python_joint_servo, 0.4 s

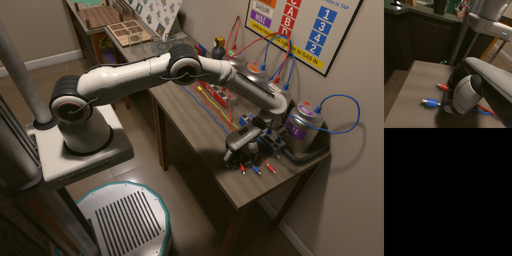R joints 19 69 58 -52 111 155, 561 -285 -2, -10 -32 -94, -95 32 0, 13, tips 23 42 154, 25 91 156, 9 62 105, -14 57 94, -31 56 84. Torso joints 595. Base. Camera 69 -696 866, 36 59 -72, 87 -50 2
arm.servo_j([0.329, 1.210, 1.005, -0.910, 1.943, 2.711])
arm.gripper.move(0.013)
arm.move_thumb(0.023, 0.042, 0.154)
arm.move_index(0.025, 0.091, 0.156)
arm.move_middle(0.009, 0.062, 0.105)
arm.move_ring(-0.014, 0.057, 0.094)
arm.move_little(-0.031, 0.056, 0.084)
torso.move(0.595)
base.move(0.000, 0.000, 0.000)

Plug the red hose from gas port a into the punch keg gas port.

arm.servo_j([0.331, 1.220, 0.998, -0.912, 1.945, 2.709])
arm.gripper.move(0.004)
arm.move_thumb(0.024, 0.047, 0.154)
arm.move_index(0.025, 0.083, 0.156)
arm.move_little(-0.030, 0.056, 0.084)
